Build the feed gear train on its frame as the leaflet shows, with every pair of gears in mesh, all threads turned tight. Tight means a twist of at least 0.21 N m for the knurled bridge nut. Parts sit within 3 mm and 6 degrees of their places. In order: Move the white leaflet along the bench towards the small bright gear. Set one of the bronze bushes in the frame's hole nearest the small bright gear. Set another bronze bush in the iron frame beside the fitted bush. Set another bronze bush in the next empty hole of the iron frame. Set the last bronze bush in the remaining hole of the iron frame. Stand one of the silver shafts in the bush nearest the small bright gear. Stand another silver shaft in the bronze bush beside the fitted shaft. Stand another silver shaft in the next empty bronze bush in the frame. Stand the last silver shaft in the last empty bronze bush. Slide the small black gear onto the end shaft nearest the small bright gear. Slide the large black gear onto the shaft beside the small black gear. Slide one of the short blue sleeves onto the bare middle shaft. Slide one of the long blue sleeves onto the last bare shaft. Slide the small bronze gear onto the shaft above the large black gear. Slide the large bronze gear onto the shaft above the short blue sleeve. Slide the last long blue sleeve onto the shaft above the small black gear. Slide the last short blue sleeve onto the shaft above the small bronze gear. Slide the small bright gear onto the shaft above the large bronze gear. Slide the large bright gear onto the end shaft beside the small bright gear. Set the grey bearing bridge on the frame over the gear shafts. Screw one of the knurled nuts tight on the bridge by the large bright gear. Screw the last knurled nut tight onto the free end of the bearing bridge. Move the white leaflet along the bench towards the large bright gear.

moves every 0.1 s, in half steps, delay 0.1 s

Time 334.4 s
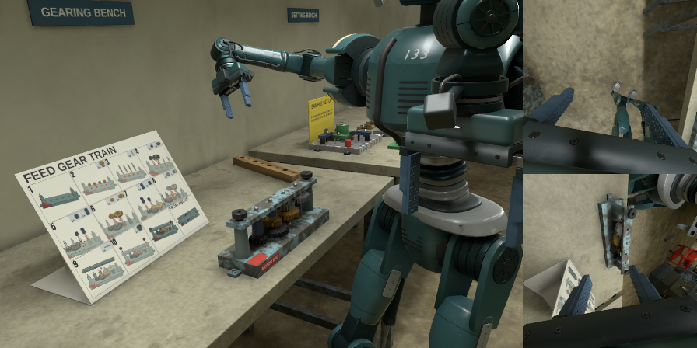C518 R481547550521577440580451465060e540523603 L553552355500600500439500579110e627486359

hold
B505503500
B513508499
B523514498
B531519497
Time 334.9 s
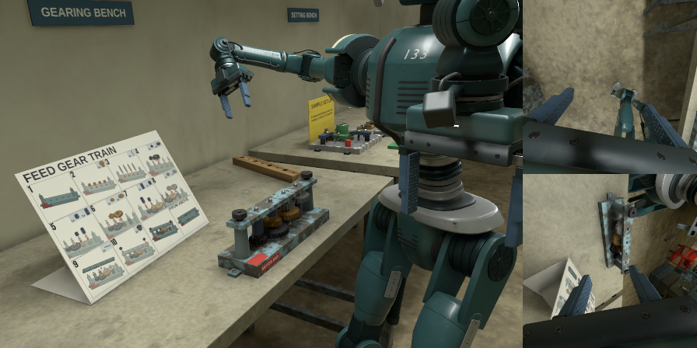C518 R478547546520577440579451464060e537523599 L549551351500600499439500579110e624486354

B539524496
B546528495
B551531495
B555533495
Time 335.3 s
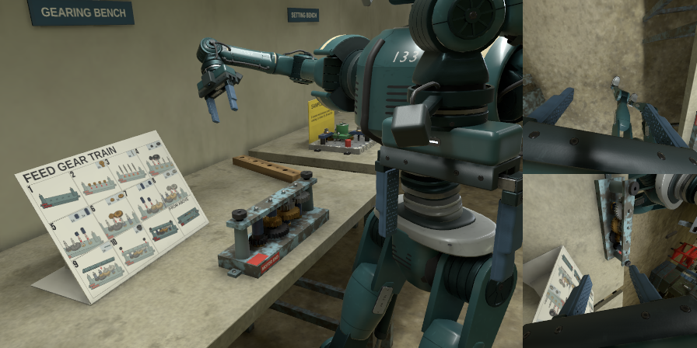C518 R469547531520577439579451463060e527523581 L538551335500600500440500580110e610486335

B557534495
B557534495
B556534495
B554533495
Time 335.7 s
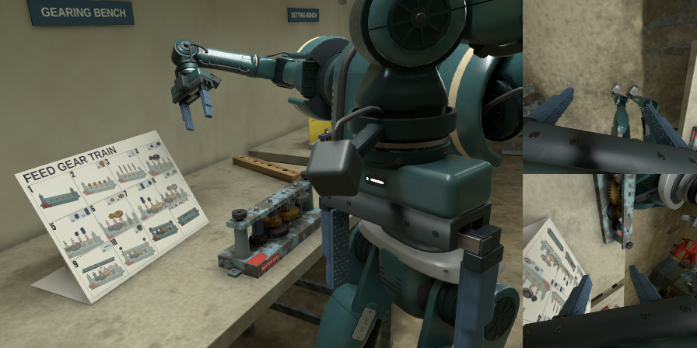C518 R452547506519577439578451462060e513523558 L517552309500600500441500581110e592486310

B551531495
B545527495
B538523496
B530518497
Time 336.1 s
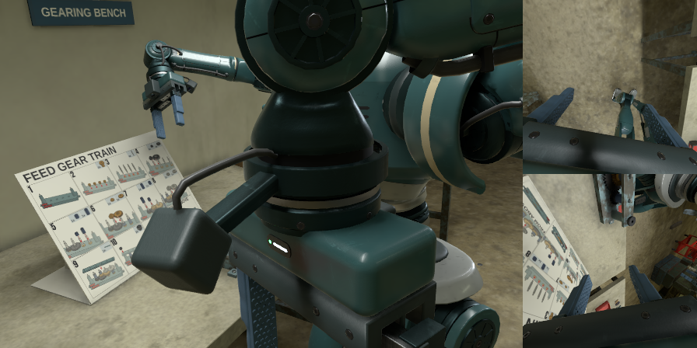C518 R441547490518577439578451461060e501523539 L503552292500600500442500582110e577486291

B521513498
B512507499
hold
hold
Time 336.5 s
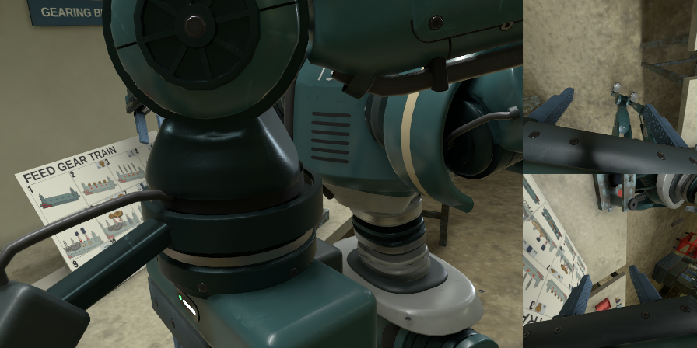C518 R436547482518577439578451461060e497523533 L497552285500600500443500582110e572486285

hold
hold
hold
hold
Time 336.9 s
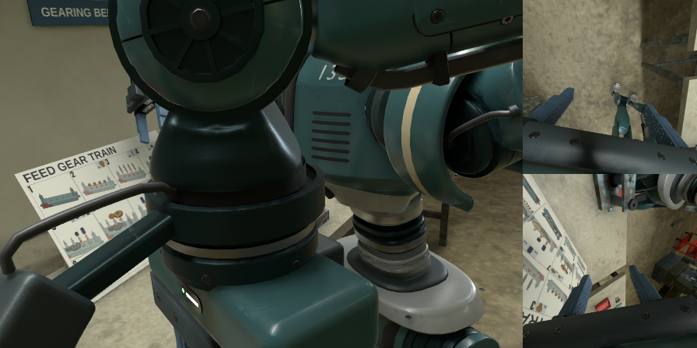C518 R436547483518577439578451461060e498523534 L498552285500600500443500582110e572486285

hold
R482492508
R460484514
R437476522
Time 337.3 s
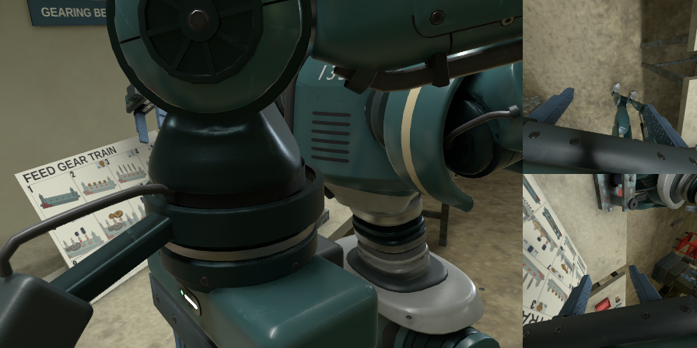C518 R432546485518577439578451461060e494523533 L498552285500600500443500582110e572486285

R423470531
R415466535
R416468531
R437476522
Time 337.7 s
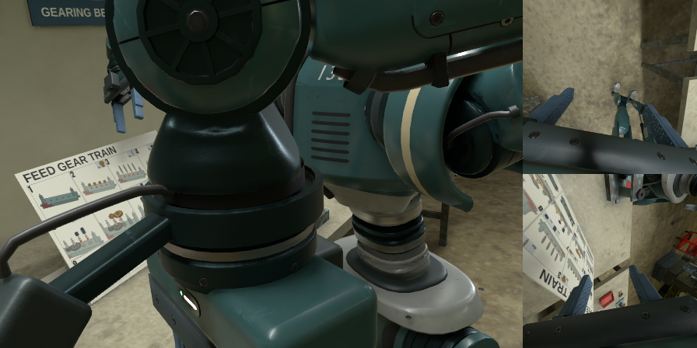C518 R415539491518577439578450461060e477521527 L498552285500600500443500582110e572486285

R459484516
R470488511
R471490508e476478484 Le500500500
R471492508498500499500e481466482
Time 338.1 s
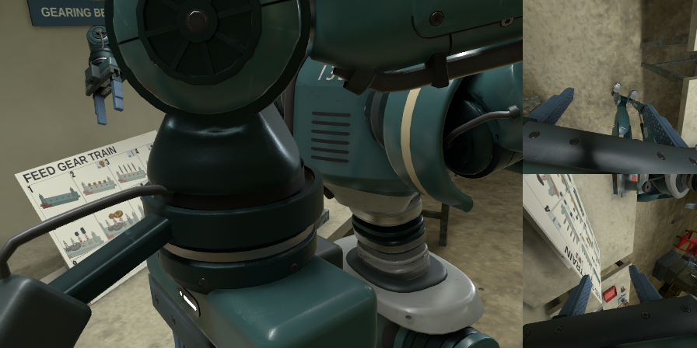C518 R408536493518577439578451461060e469518522 L498552285500600500443500582110e572486285

R471488512e476462480
R464496516500502500500e468464472
R454512518e458462459
R449522518e448464447
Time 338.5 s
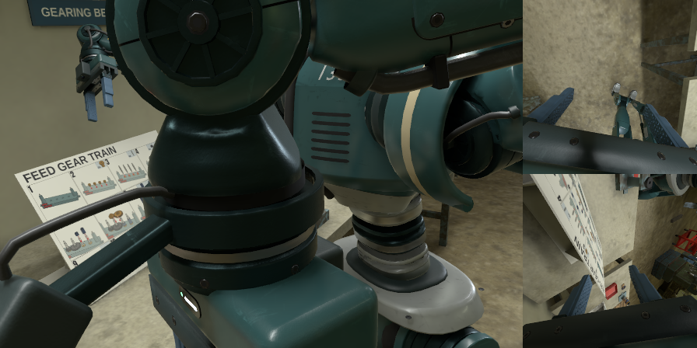C518 R401535496518576438577450461060e462510516 L498552285500600500443500582110e572486285

R466538514
R487554506
R499552504
R501536503
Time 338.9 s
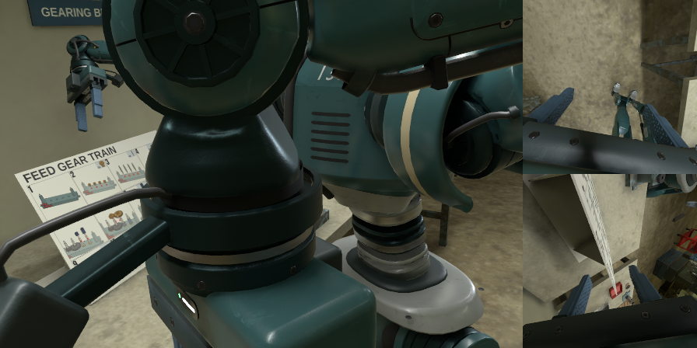C518 R395544498518577438577450461060e457510512 L498552285500600500443500582110e572486285

R500518500
hold
hold
hold
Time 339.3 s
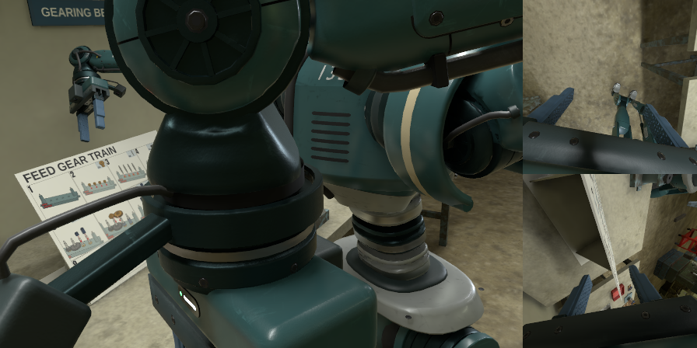C518 R395547499518577438577451460060e458511512 L498552285500600500443500582110e572486285

hold
R506516490500500500480
R513534477
R516542472
R515542469499500502479
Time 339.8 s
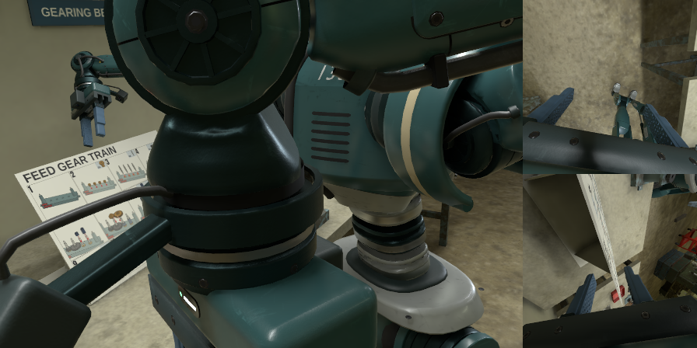C518 R397553495518577439577451460040e462514516 L498552285500600500443500582110e572486285

R513542468
R510540470500500500500
R507534473
R504524480
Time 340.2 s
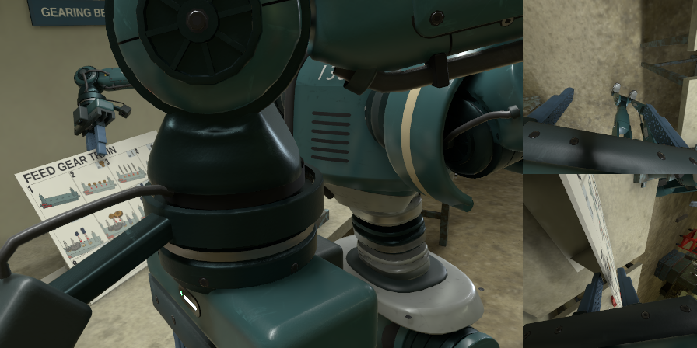C518 R399562488518577439578451461025e465517519 L498552285500600500443500582110e572486285

R502512490
hold
R500502500
R500500500500500500475
hold
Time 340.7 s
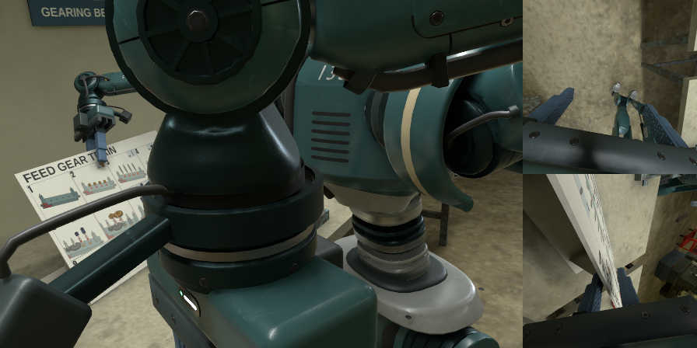C518 R399563487517577439578451460025e465517520 L498552285500600500443500582110e572486285

hold
hold
hold
hold
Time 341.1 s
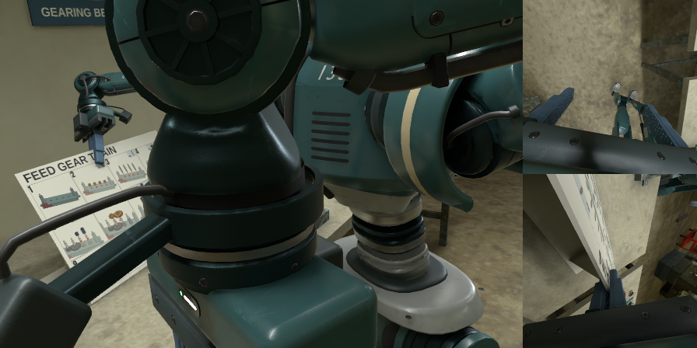C518 R399563487518577439577451460003e465517520 L498552285500600500443500582110e572486285

R500498500
R500488500
R500474500
R500464500
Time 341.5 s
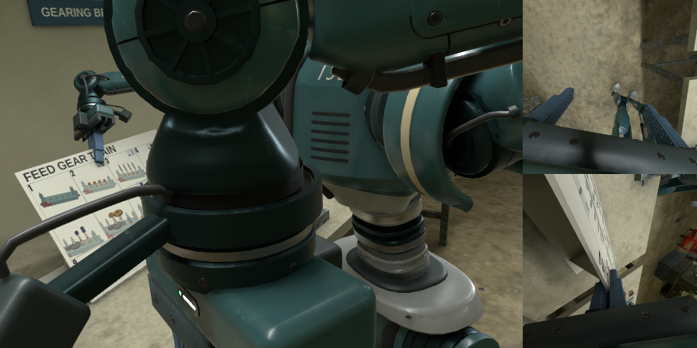C518 R399560487517577439578451460003e466517520 L498552285500600500443500582110e572486285

R502460501
R500466500
R500476500
R500488500
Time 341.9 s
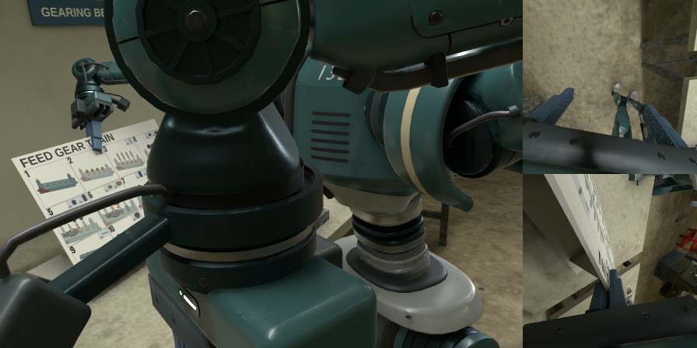C518 R399554487517577439578451460003e466516520 L498552285500600500443500582110e572486285

hold
R501498498
hold
B499499500
B495497500
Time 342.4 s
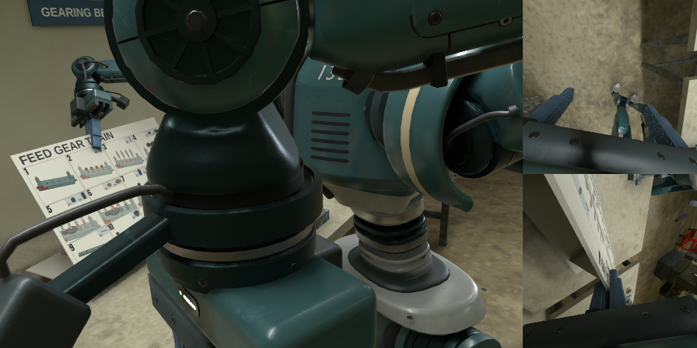C518 R399554487517577439578451460003e466516520 L498552285500600500443500582110e572486285

B487491500
B477485500
B467479500
B459473499
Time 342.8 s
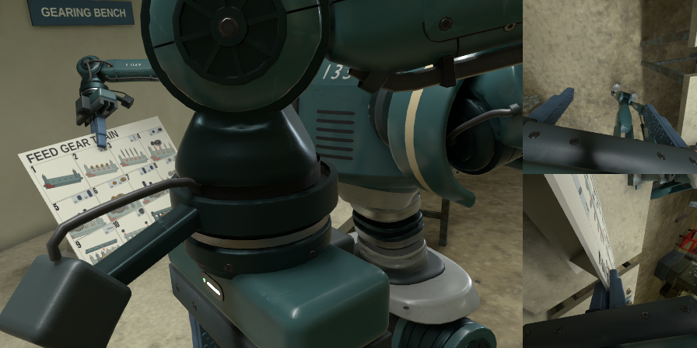C518 R404554493517577439578451460003e471516528 L502552292500600500443500582110e578486294

B453469499
B449467499
B446465500
B446465500
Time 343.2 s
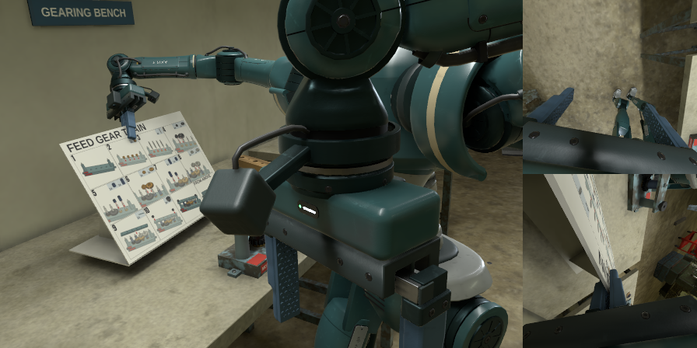C518 R418554515517577439578451460003e486516550 L515552313500600500443500582110e592486315

B448466499
B451468499
B456471499
B462475500
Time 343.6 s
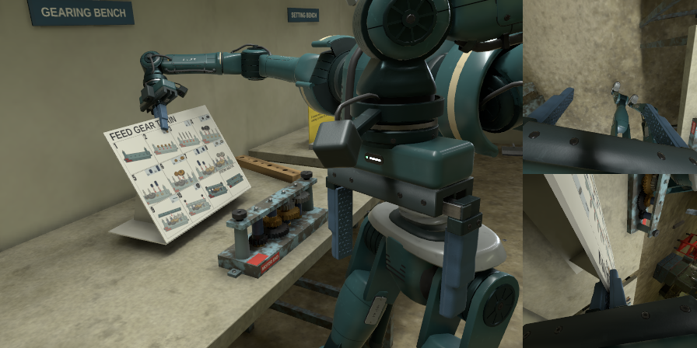C518 R433554537517577438578451460003e500516571 L530552335500600500443500582110e606486336

B470480500
B479486500
B489493500
hold
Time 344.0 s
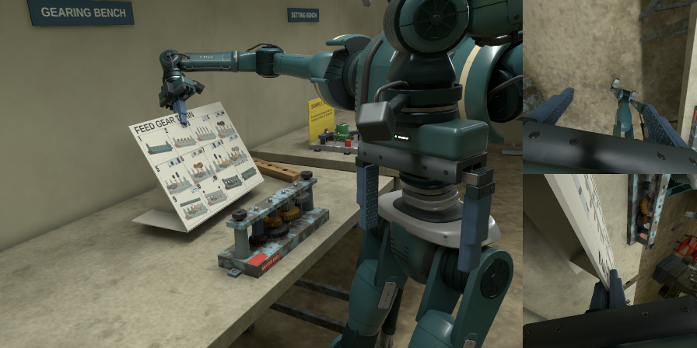C518 R441554549517577438578451460003e507516581 L538551347500600499443500582110e613486346

hold
hold
hold
hold
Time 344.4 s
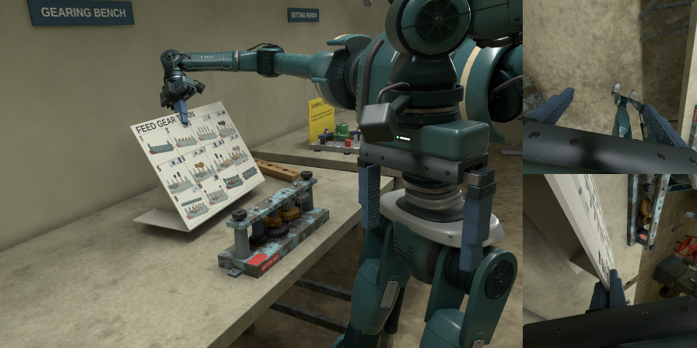C518 R440554548517577439578451460003e507516581 L538552346500600500443500582110e612486346

hold
hold
R498514499
R498530499
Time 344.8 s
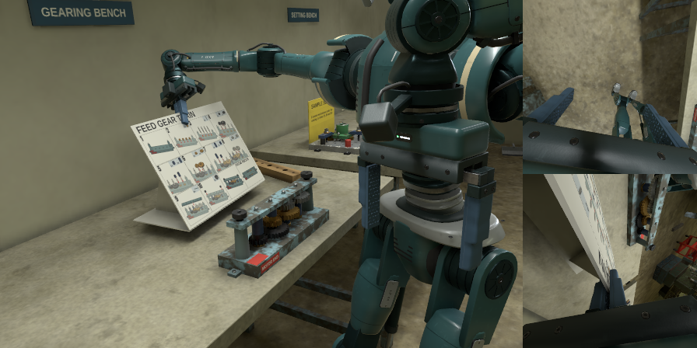C518 R440554549517577438578451460003e507516581 L538552346500600500443500582110e612486346

R499534497
R499526497
R500514500
R500504500
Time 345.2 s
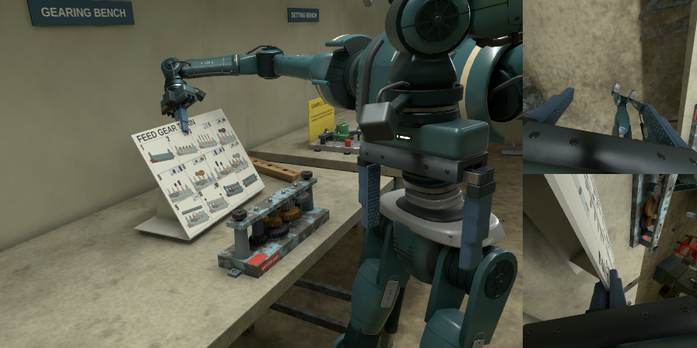C518 R440561548517577438578451460003e506517581 L538552347500600500443500582110e612486346

hold
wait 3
R501496498
hold
hold
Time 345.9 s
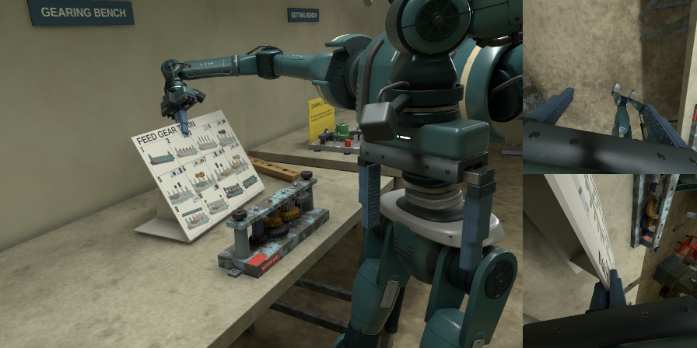C518 R440561548517577439578451460003e506517581 L538552347500600500443500582110e612486346

hold
R502502501
R502506501
R500510500
R500510500
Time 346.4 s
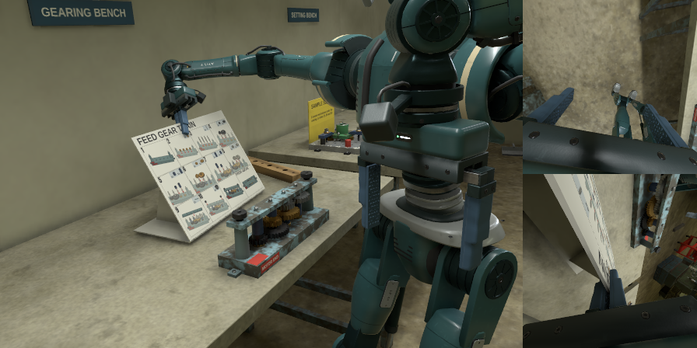C518 R440562548517577438578451460003e506517581 L538552347500600500443500582110e612486346

R500510500
hold
R502504501
R500498500
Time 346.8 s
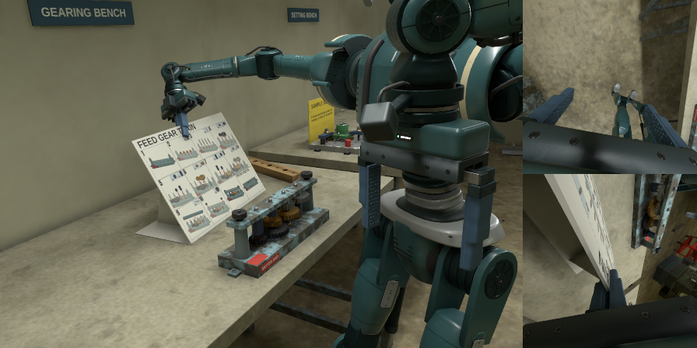C518 R440563548517577439577451460003e506517581 L538552346500600500443500582110e612486346

hold
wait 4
R501500498500500500527
hold
hold
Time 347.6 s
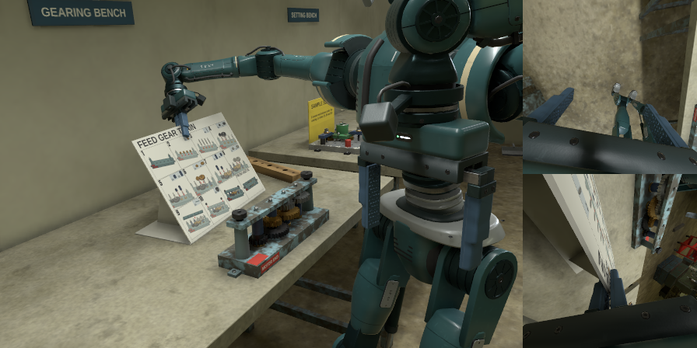C518 R440563548517577439577451460013e506517581 L538552347500600500443500582110e612486346

hold
hold
hold
R497492507500500500516
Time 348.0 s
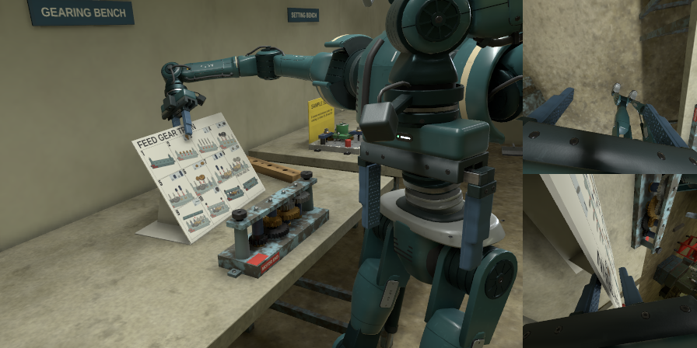C518 R440563548517577439577451460030e506517581 L538552347500600500443500582110e612486346

R494476521
R491458533
R489446543
R489442543
